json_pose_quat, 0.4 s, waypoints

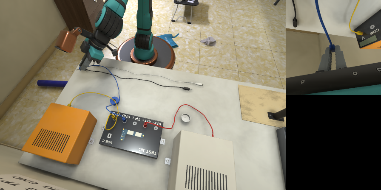R 662 -131 140, 45 -55 -70, 77 63 0, 11. Camera 998 235 607, -48 -13 -87, -25 97 -1
{"arm": {"position": [0.662, -0.131, 0.140], "rotation": [0.350, 0.394, 0.833, -0.167], "gripper": 0.011}}

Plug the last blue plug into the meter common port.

{"arm": {"position": [0.692, -0.128, 0.150], "rotation": [0.375, 0.245, 0.889, -0.099], "gripper": 0.000}}
